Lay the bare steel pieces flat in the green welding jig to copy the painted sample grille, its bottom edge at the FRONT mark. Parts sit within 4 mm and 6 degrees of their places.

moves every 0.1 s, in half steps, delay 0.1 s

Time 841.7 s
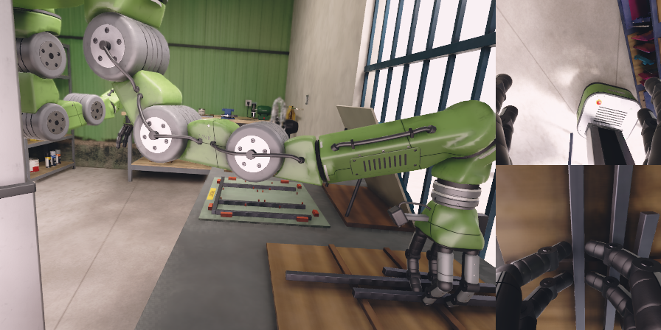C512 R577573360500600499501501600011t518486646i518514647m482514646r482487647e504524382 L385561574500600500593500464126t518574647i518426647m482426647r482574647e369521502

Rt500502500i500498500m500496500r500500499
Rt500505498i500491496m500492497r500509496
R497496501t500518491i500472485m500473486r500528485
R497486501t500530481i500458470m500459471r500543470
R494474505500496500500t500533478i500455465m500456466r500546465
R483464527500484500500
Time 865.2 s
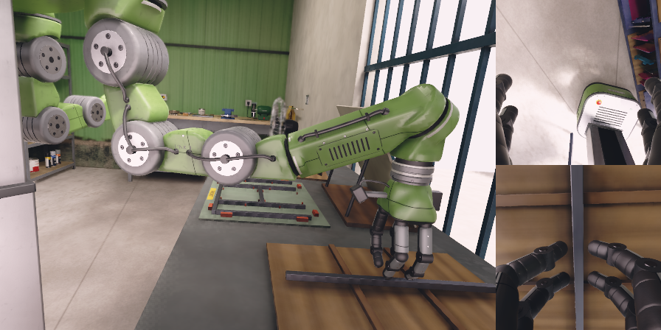C512 R565568370500600500500500600019t518482646i518517647m482517647r482483646e494528388 L385561574500600500593500464126t518574647i518426647m482426647r482574647e369522502

R497520501
R498522499t500502500i500497500m500497500r500502500
R498516499t500504500i500495500m500495500r500505500
Rt500504500i500495500m500495500
Rt500504500i500495500m500495500r500505500
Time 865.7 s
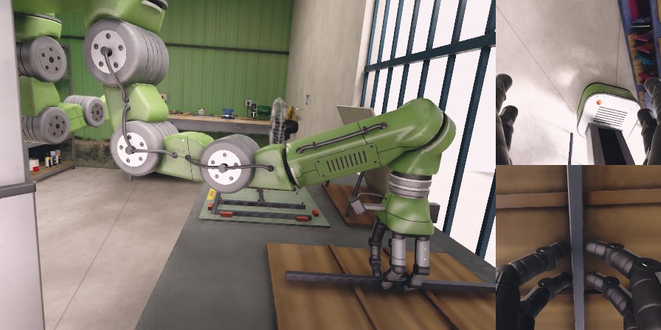C512 R565573370500600500501500600014t518485646i518515647m482514647r482485647e493532388 L385561574500600500593500464126t518574647i518426647m482426647r482574647e369522502

Rt500504500i500495500m500495500r500502500
Rt500502500i500494500m500499500r500499500
Rt500512495i500481491m500481491r500519491
Rt500524486i500465477m500465477r500537477
R494486501500498500500t500534477i500455462m500455463r500547463
R488470506500492500500i500456464m500456465r500546465
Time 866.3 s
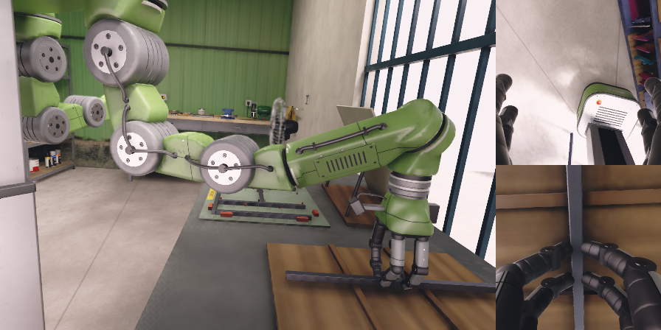C512 R565573370500600500501500600006t518488646i518510646m482510646r482488646e493532388 L385561574500600500593500464126t518574647i518426647m482426647r482574647e369522502

R466462528500472500500t500532479r500545466
R439464553500450500500
R421474579500430500500
R417486598502416501500
R430494608501416503500
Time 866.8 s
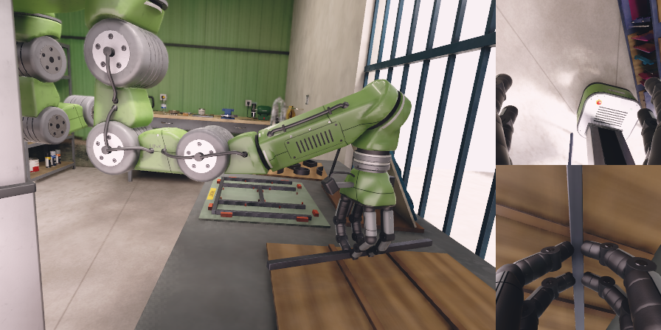C512 R551566384501600500458501591005t518489645i518510646m482510646r482489646e481529394 L385561574500600500593500464126t518574647i518426647m482426647r482574647e369522502

R449496608501420503500
R469498612502426501500
R484498615502434501500
R497496617502440501500
R506496618502446501500
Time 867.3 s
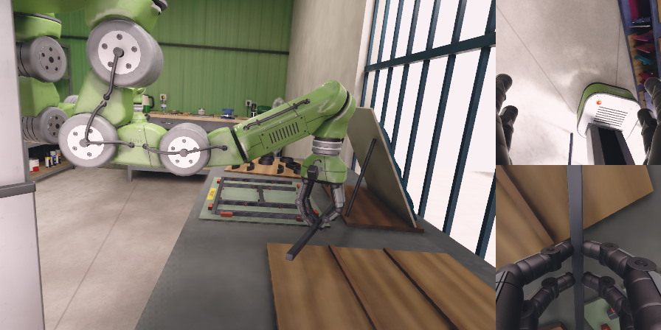C512 R542566412501600500412501547005t518489645i518510646m482510646r482489646e469529404 L385561574500600500593500464126t518574647i518426647m482426647r482574647e369522502

R513496621502454501500
R516496621502460501500
R517494619503466499500
R516494621502472497500e541488557
R513494618502480497500e537480559
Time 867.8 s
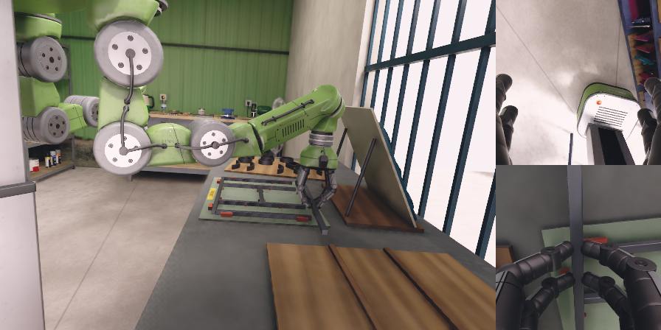C512 R546566448499600500400499504005t518489645i518510646m482510646r482489646e478527417 L385561574500600500593500464126t518574647i518426647m482426647r482574647e369522502

R510494619503486499500e533478562
R506494618
R502494616
R499492604502504497500
R495494584502508497500
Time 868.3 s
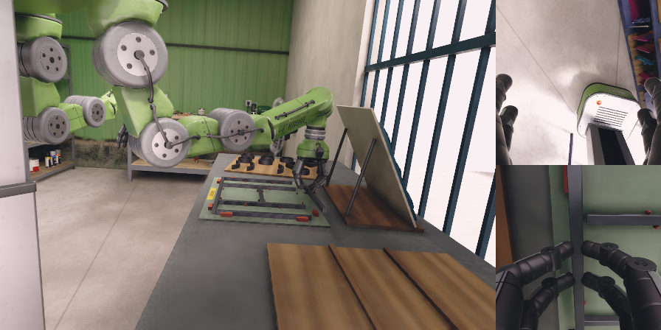C512 R549566481498600499400498496005t518489645i518510646m482510646r482489646e488521434 L385561574500600500593500464126t518574647i518426647m482426647r482574647e369522502

R494506551
R497518522
R498520506503502499500
R498516499
R498508499
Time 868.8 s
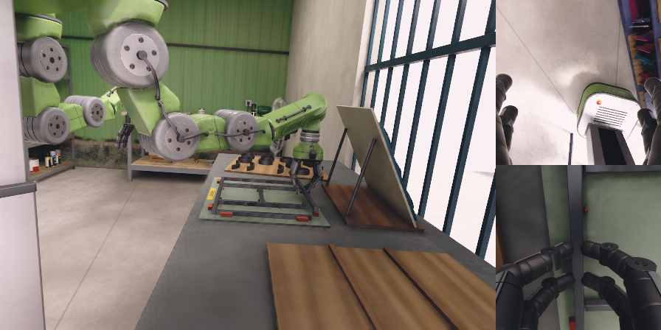C512 R548570491499600500400499499005t518489645i518510646m482510646r482489646e490522442 L385561574500600500593500464126t518574647i518426647m482426647r482574647e369522502

R498502499501500498500
hold
hold
hold
hold
R498494496
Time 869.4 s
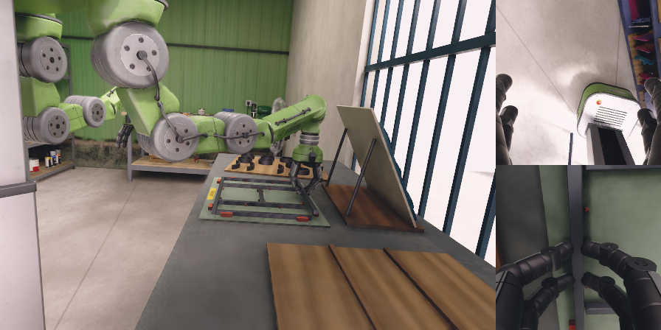C512 R548572491500600500400500500005t518489645i518510646m482510646r482489646e490524442 L385561574500600500593500464126t518574647i518426647m482426647r482574647e369522502

R499494494i500456464m500457467r500544467
hold
hold
hold
R497500501
R496504499
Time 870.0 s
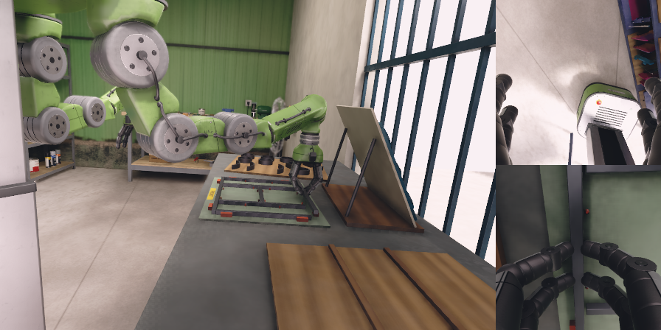C512 R548572490500600500400500500005t518489645i518510646m482510646r482489646e490524441 L385561574500600500593500464126t518574647i518426647m482426647r482574647e369522502

R497506498
R497506498
R497506498
R497504498
R498504499
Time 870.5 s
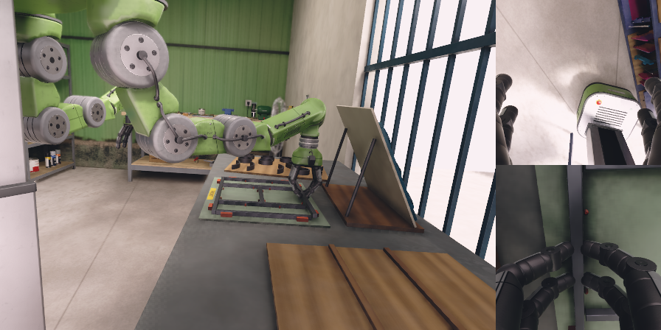C512 R548574491500600501400500500005t518489645i518510646m482510646r482489646e490525441 L385561574500600500593500464126t518574647i518426647m482426647r482574647e369522502

R498506499t500525485i500464475m500465477r500536477
R497504498t500509496i500486494m500487494r500514494
R498500496t500499500i500500501m500500501r500500501
Rt500499500i500501500m500501500r500499500
Rt500498500i500501500m500501500r500499500
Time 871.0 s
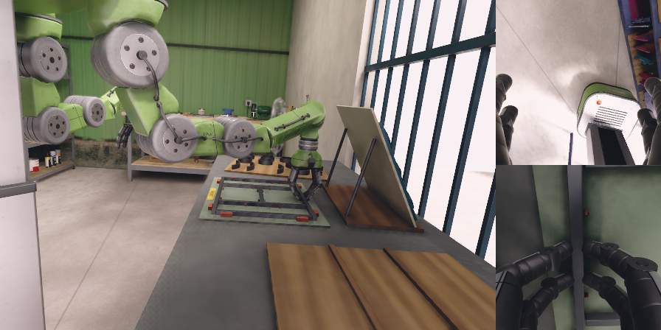C512 R548576491500600501400500500008t518487646i518511647m482512647r482487647e489527441 L385561574500600500593500464126t518574647i518426647m482426647r482574647e369522502

R498500499t500498499i500501499m500501499r500499499
Ri500502499m500502499r500499499
Rr500499499
Rt500501501
Rt500501500r500499500 Lt500497500i500503500m500503500r500497500
R499490497t500500501i500503501m500502501 L498496499t500492500i500509500m500509500r500491500
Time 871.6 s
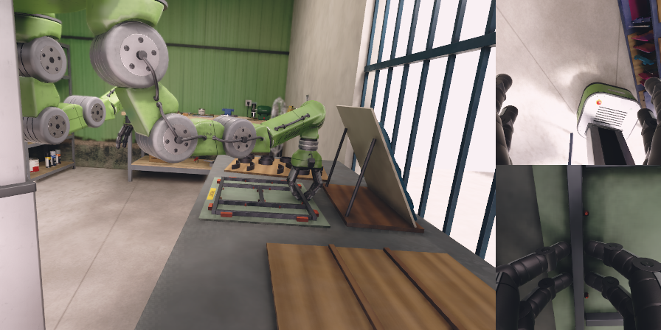C512 R548576491500600500400500500013t518485646i518514646m482514646r482485646e489526441 L385561574500600500593500464126t518574647i518426647m482426647r482574647e369522502

R498476496t500499501r500498501 L499494497t500488500i500512500m500512500r500488500
R496452488500502500500t500498501 Lt500489500i500511500m500511500r500489500
R493434475500504500500i500501500m500501500 Lt500492500i500511500m500511500r500489500
R488438448500508500500m500501500 Lt500494500i500511500m500511500r500489500
R483454423499510502500 Lt500495500i500511500m500511500r500489500
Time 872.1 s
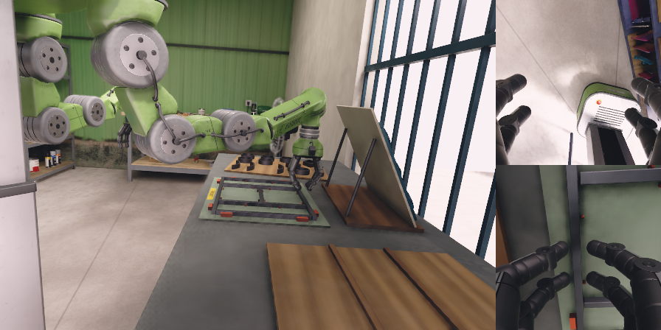C512 R547567488500600501400500501017t518484647i518517647m482516646r482484646e489522440 L385561574500600500593500464104t518560647i518440647m482440647r482560647e369522502

R479478410497512501500 Lt500495500i500511500m500511500r500489500
R481492414497512501500 Lt500493500i500511500m500511500r500489500
R486498439498508503500 Lt500492500i500511500m500511500r500489500
R491500467498504503500 Lt500491500i500512500m500512500r500488500
R497502486 Lt500491500i500512500m500512500r500488500
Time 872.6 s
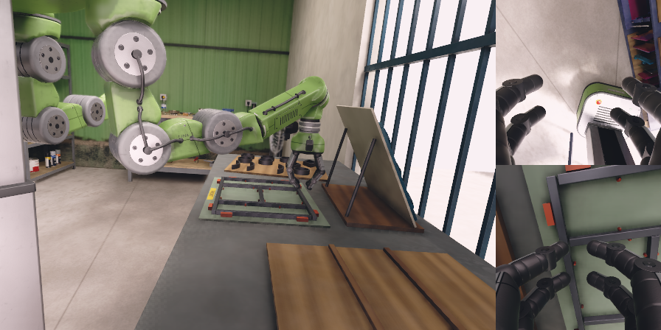C512 R543560467500600501401500511017t518484647i518517647m482516646r482484646e481522428 L384561574500600500593500464075t518549647i518458647m482458647r482542647e369522502

Lt500491500i500512500m500512500r500488500
Lt500492500i500512500m500512500r500488500
Lt500490500i500512500m500512500r500488500
Lt500488500i500512500m500512500r500488500
Lt500488500i500506500m500506500r500494500
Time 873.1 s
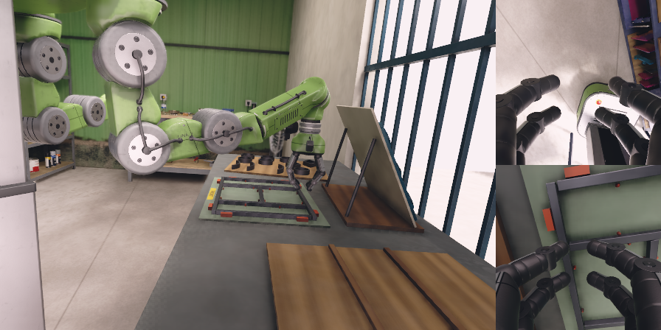C512 R543561467500600500401500512017t518484647i518517647m482516646r482484646e481522427 L385561574500600500593500464044t518535647i518475647m482475647r482525647e369522502

Lt500487500i500505500m500505500r500495500 B501502496
Lt500495499i500505499m500505499r500495499 B501505489
Lt500487496i500521492m500521492r500479492 B502509480
L497500501t500496500i500501500m500501500r500499500 B504513471
Lt500492498i500509497m500509497r500491497 B505518463
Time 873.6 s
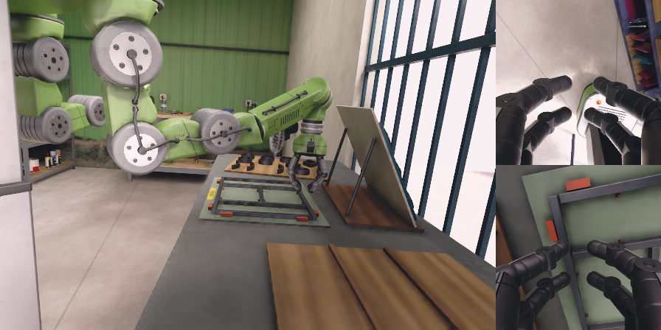C512 R543561462499600500401499516017t518484647i518517647m482516646r482484646e480522425 L390561576500600500592500460012t518519645i518490644m482490644r482510644e371522504

Lt500501502i500490504m500490504r500510504 B506521456
Li500493502m500493502r500507502 B507524449
B508526442
B509529436
B510531431
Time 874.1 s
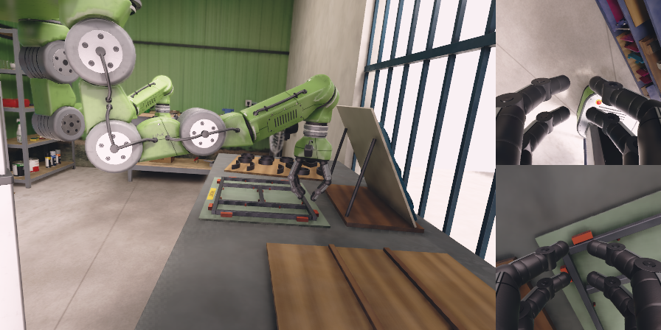C512 R541561442500600500406500535017t518484647i518517647m482516646r482484646e473522419 L414561584500600500582500443019t518518647i518483647m482483647r482517647e380522516

B511533428
B511535424
B512536421
B512536420
B512537420
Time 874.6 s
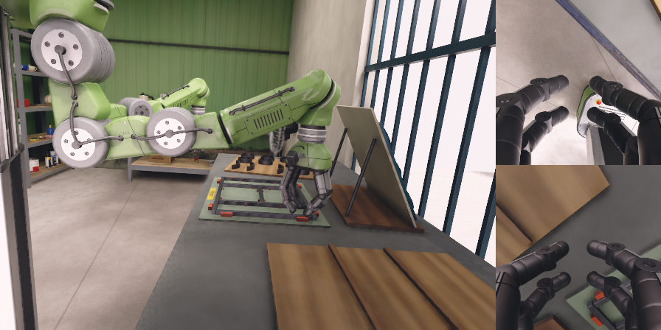C512 R532560414500600500420500560017t518484647i518517647m482516646r482484646e461522412 L451561587500600500562500422020t518518647i518482647m482482647r482518647e399522531

R498500499 B512537419
B512536421
B511535424
B511533427
B510531430
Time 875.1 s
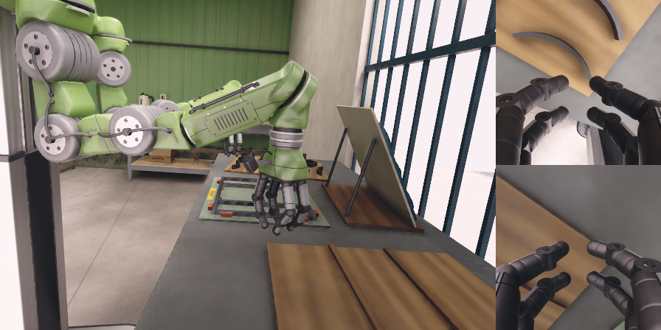C512 R515561389500600500442500581017t518484647i518517647m482516646r482484646e446522408 L489561579500600500536500407020t518518647i518482647m482482647r482518647e423522541

B509529436
B508527441
B507524448
B506521455
B505517463
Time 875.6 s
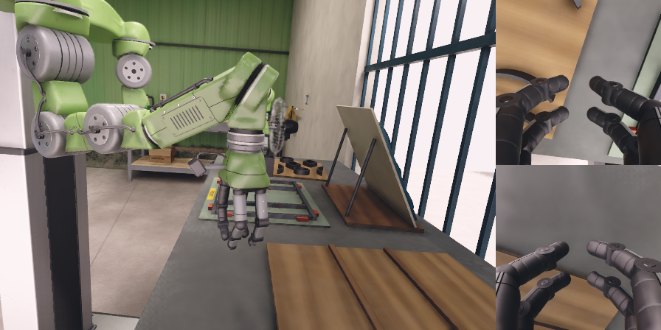C512 R497561374500600500462500592017t518484647i518517647m482516646r482484646e433522408 L515561564500600500514500401020t518518647i518482647m482482647r482518647e443522542

B504513471
B503510479
B501506488
hold
hold
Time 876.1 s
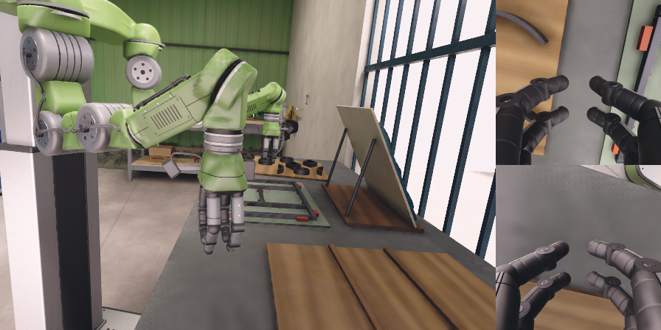C512 R490561370500600500470500595017t518484647i518517647m482516646r482484646e428522409 L523561558500600500505500400020t518518647i518482647m482482647r482518647e451522542

hold
hold
hold
hold
hold
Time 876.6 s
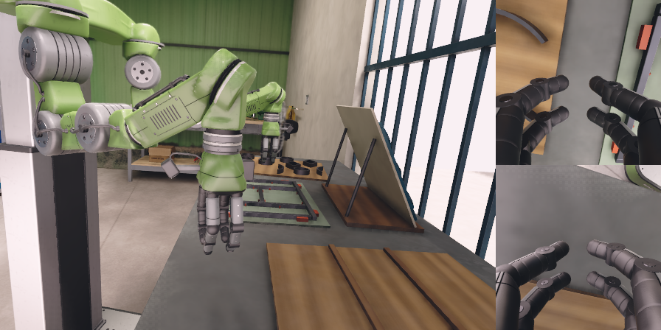C512 R490561370500600500470500595017t518484647i518517647m482516646r482484646e428522409 L523561558500600500505500400020t518518647i518482647m482482647r482518647e451522542

hold
R497496501 L497496501
R497486501e503486499 L497486501e503486499
R497470501e503470499 L498468499e503470499
R497456501e503460499 L497456501e503460499
R497456501e504458498 L497456501e503458499
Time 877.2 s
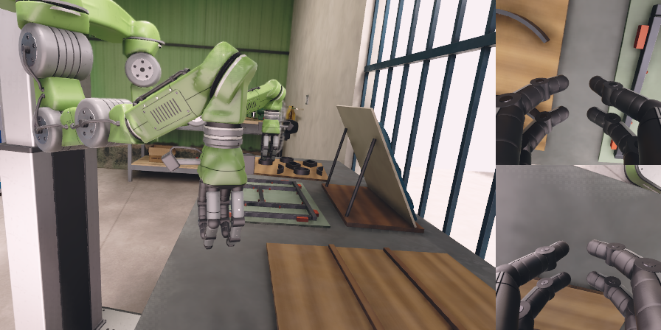C512 R490557370500600500470500595017t518484647i518517647m482516646r482484646e428518409 L523557558500600500505500400020t518518647i518482647m482482647r482518647e451518542

R497464501e503464499 L497464501e503464499
R497480501e503480499 L498480499e503480499
hold
R500498500
hold
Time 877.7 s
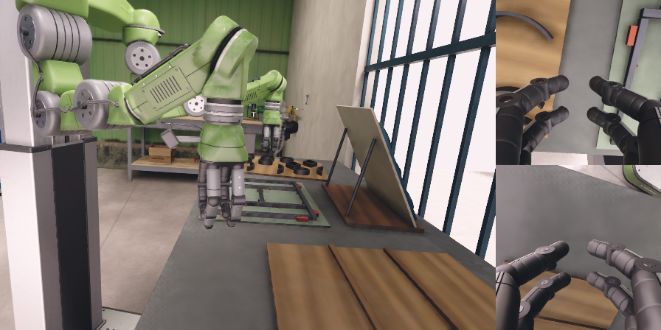C512 R490550370500600500470500595017t518484647i518517647m482516646r482484646e428511409 L523550558500600500506500400020t518518647i518482647m482482647r482518647e451511542

hold
L496498502
L496498509
L498498520500502500500
L500498549500506500500e510490521
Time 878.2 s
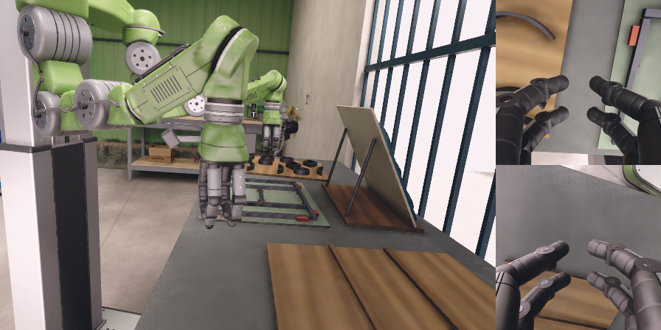C512 R490550369500600500470500595017t518484647i518517647m482516646r482484646e428511409 L523550559500600500505500400020t518518647i518482647m482482647r482518647e451511542

L500498578500510500500e513482534
L499498599500512500500e518488544
L499500611501512498500e521494551
L498500615501514498500e523494555
L498500615501514498500
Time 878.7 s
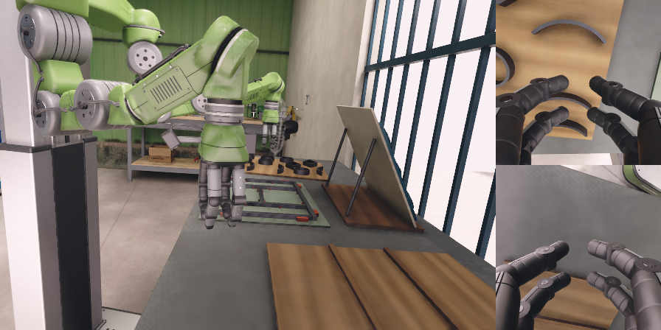C512 R490550370500600500470500595017t518484647i518517647m482516646r482484646e428511409 L524550583500600500495500400020t518518647i518482647m482482647r482518647e455508552

L499510611501514498500
L500524602501512498500
L500540578503508499500
L497550549504506498500
L497554522
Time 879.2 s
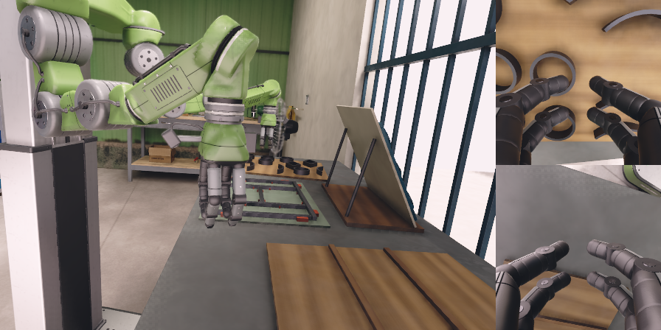C512 R490550370500600500470500595017t518484647i518517647m482516646r482484646e428511409 L524557610499600499485499401020t518518647i518482647m482482647r482518647e461507568

L498550503
L498534499501500498500
L498518499
L498506499
L497502498
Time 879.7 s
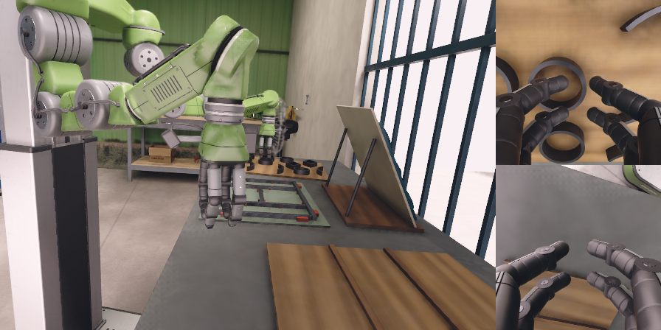C512 R490550370500600500470500595017t518484647i518517647m482516646r482484646e428511409 L524567612500600500484500401020t518518647i518482647m482482647r482518647e461513569

hold
hold
hold
hold
L498506499
L500514500
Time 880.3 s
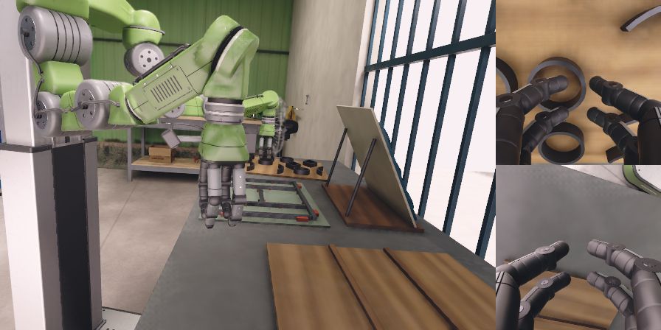C512 R490550370500600500470500595017t518484647i518517647m482516646r482484646e428511409 L524568612500600500484500401020t518518647i518482647m482482647r482518647e460514569

L501520498
L498524499t500497500i500503500m500503500r500497500
L497518498t500495500i500505500m500505500r500495500
Lt500495500i500505500m500505500r500495500
L498500499t500495500i500505500m500505500r500495500
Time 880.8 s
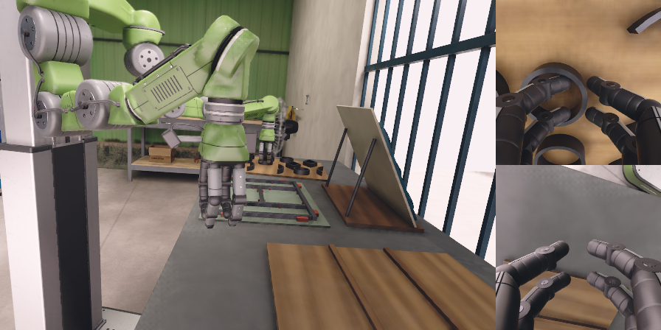C512 R490550370500600500470500595017t518484647i518517647m482516646r482484646e428511409 L524573611500600500484500401013t518515647i518485647m482485647r482515647e460516569

Lt500495500i500505500m500505500r500495500
Lt500495500i500505500m500505500r500495500
Lt500500499i500501500m500506500r500499500
Lt500498499i500503499m500503499r500497499
Lt500485492i500522489m500521489r500479489
L498496499t500472484i500538475m500536475r500462475
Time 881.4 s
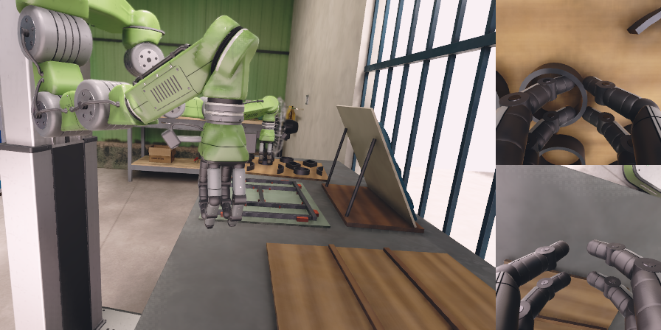C512 R490550370500600500470500595017t518484647i518517647m482516646r482484646e428511409 L524573611500600500484500401007t518512647i518488647m482490648r482512647e460516568

L497484498t500465476i500546463m500545463r500453462
L496470495500502500500t500467477r500455464
L498458479500506500500t499468479r500456465
L499452456501512498500t499469479
L501468421501520498500
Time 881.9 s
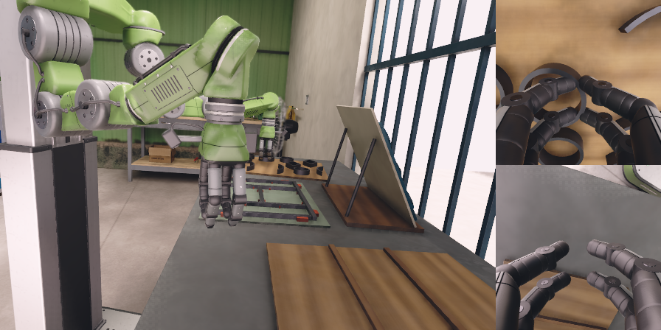C512 R490550370500600500470500595017t518484647i518517647m482516646r482484646e428511409 L524568610500600500482500402000t520507645i518491646m482492646r482508645e460514567

L502486392502528501500
L502496377502532501500
L504496374500532500500
L504498374500532500500
L503500373500532500500
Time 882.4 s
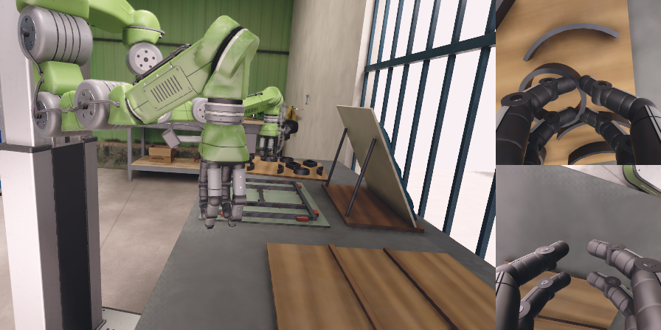C512 R490550370500600500470500595017t518484647i518517647m482516646r482484646e428511409 L526564582502600502458502409000t520507645i518491646m482492646r482508645e455518552

L503500373500534500500
L503498373502534501500
L503498373502532501500
L503498373500532500500
L503498373500534500500t498470480
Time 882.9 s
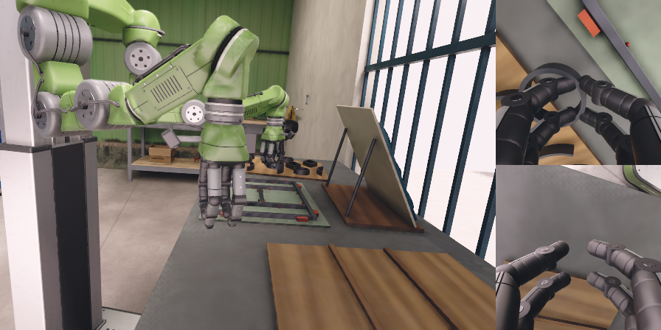C512 R490550370500600500470500595017t518484647i518517647m482516646r482484646e428511409 L527564547502600504432504427000t520507645i518491646m482492646r482508645e450520537

L504498374502534501500
L503498376502532501500
L503498376500532500500
L503498376500532500500
L503498376500532500500
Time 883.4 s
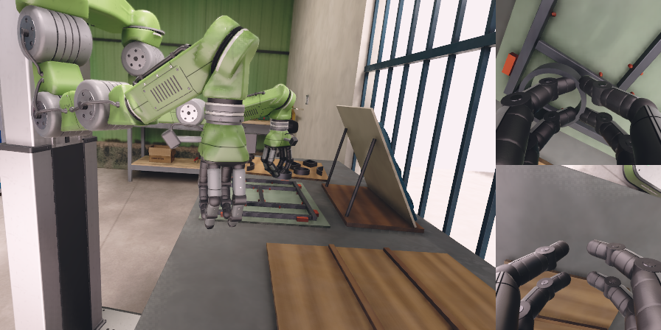C512 R490550369500600500470500595017t518484647i518517647m482516646r482484646e428511409 L528564512503600505413505452000t519507645i518491646m482491646r482508645e452518524

L502498377501532498500
L502498377501532498500
L502496377502532501500
L504496379500532500500
L503500390500530500500
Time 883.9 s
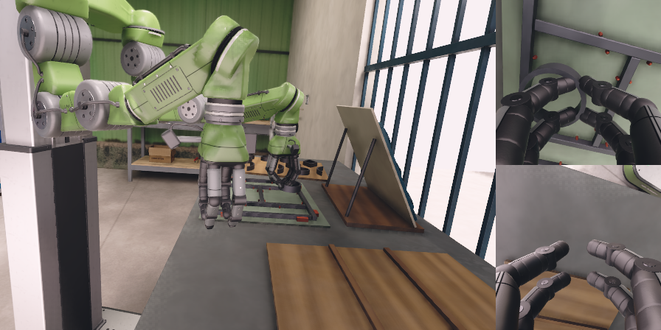C512 R490550369500600500470500595017t518484647i518517647m482516646r482484646e428511409 L529564478503600506402504481000t519507645i518491646m482491646r482508645e458513507

L501504411501524498500
L501510445499516497500
L500514476
L499508494i501545463m501544463r501457466
hold
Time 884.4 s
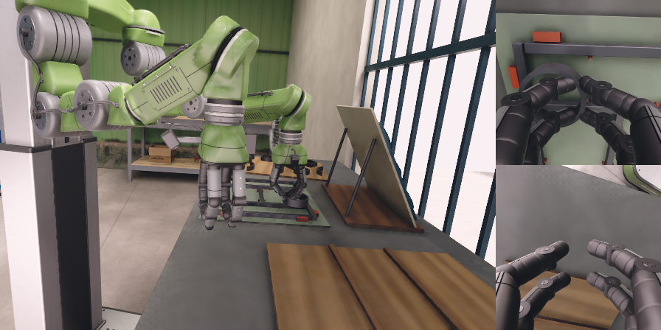C512 R490550369500600500470500595017t518484647i518517647m482516646r482484646e428511409 L530567457504600507400504499000t519507645i518491646m482491646r482508645e462509495

hold
hold
hold
hold
L498498506
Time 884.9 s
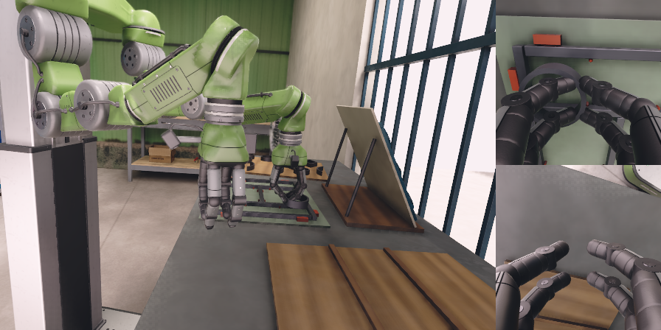C512 R490550369500600500470499595017t518484647i518517647m482516646r482484646e428511409 L530567457505600506400505499000t519507645i518491646m482492646r482508645e462509495

hold
hold
hold
L499500502499502497500
L499502502499502494500t498471481i501545462m501545463r501457466
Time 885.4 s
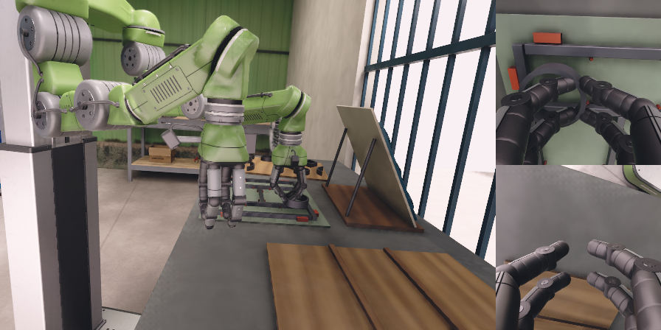C512 R490550369500600500470500595017t518484647i518517647m482516646r482484646e428511409 L530568457505600506400505499000t519507645i518491646m482492646r482508645e462510496

L498504503
L498504503
L498512503
L499516502
L498510499
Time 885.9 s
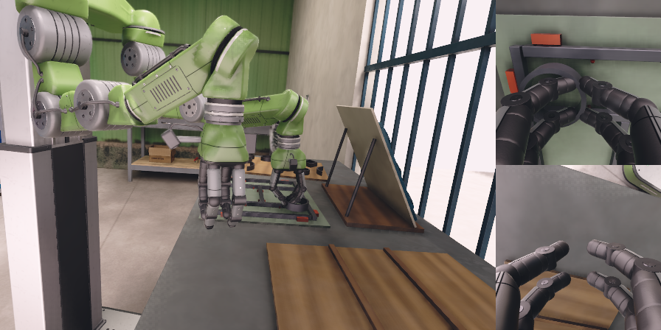C512 R490550369500600500470500595017t518484647i518517647m482516646r482484646e428511409 L530571457507600506400507500000t519507645i518491646m482492646r482508645e461512496

L497504498i501545462m501545462r501457466
L497504501
L498506503497500501500
L501508506493500500500
L503508507488500499500t499477487i501537474m501537474r501465477
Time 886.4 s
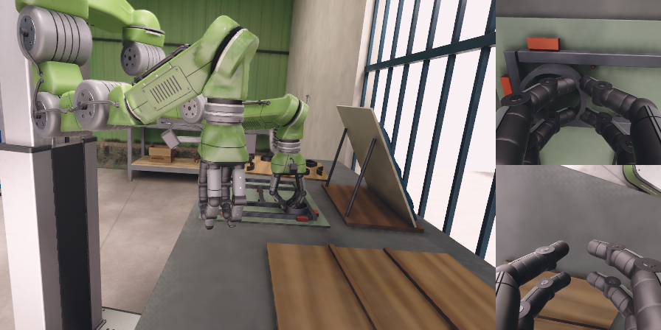C512 R490550369500600500470500595017t518484647i518517647m482516646r482484646e428511409 L531573457506600505400506500000t519507645i518491646m482492646r482508645e461513496

L501506506t500492496i500514493m500514493r500487494
Lt500501500i500500501m500500501r500500501
Lt500501500i500499500m500499500r500501500
Lt500501500i500499500m500499500r500501500
Lt500501499i500499499m500499499r500501499
Lt500503499i500497499m500497499r500503499
